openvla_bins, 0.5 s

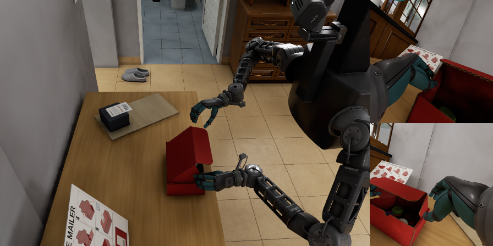R 70 -1 1286, -48 87 9, -75 -36 -55, 49, tips 15 15 124, 21 79 125, 4 78 125, -12 79 121. L 51 212 1135, -94 -1 35, 34 -15 93, 1, tips 19 -38 124, 22 -58 128, 5 -51 123, -12 -51 121. Base. Camera 1017, 5 -75 -66

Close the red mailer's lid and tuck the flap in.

125 124 91 198 95 84 131 128 128 128 128 128 128 128 128 128 128 128 128 128 128 128 128 128 128 0 128 128 128 128 128 128 128 128 128 128 128 128 128 128 128
